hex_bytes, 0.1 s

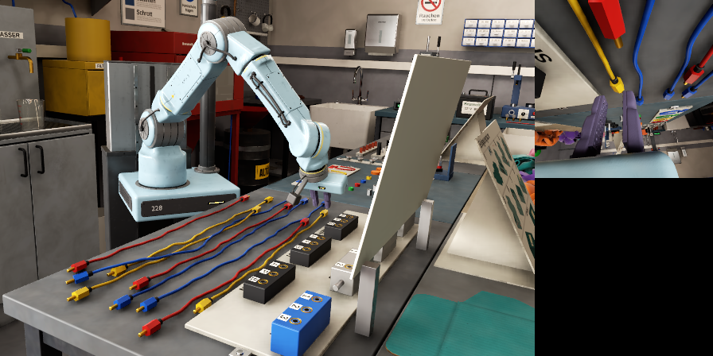R 144 348 1171, 21 88 42, -90 1 43, 20. Camera 393, 1 24 97, 100 -4 0

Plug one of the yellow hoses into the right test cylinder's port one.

7E07FB88A800800800B82
